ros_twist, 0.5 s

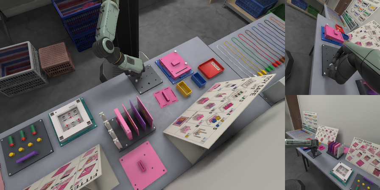R 492 62 34, 0 0 -100, 5 100 -1, 0, tips 22 43 129, 25 67 130, 8 52 78, -13 49 70. Base. Camera 988 53 770, -45 5 -89, 9 100 1

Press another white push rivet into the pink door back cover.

twist: {linear: {x: 0.004, y: 0.190, z: 0.060}, angular: {x: 0.01, y: 0.00, z: 0.00}}
gripper: {position: 0.000}
thumb: {thumb_x: 0.000, thumb_y: 0.000, thumb_z: 0.000}
index: {index_x: 0.000, index_y: 0.000, index_z: 0.000}
middle: {middle_x: 0.000, middle_y: 0.002, middle_z: -0.003}
ring: {ring_x: 0.000, ring_y: 0.005, ring_z: -0.005}
cmd_vel: {linear: {x: 0.000, y: 0.000}, angular: {z: 0.000}}
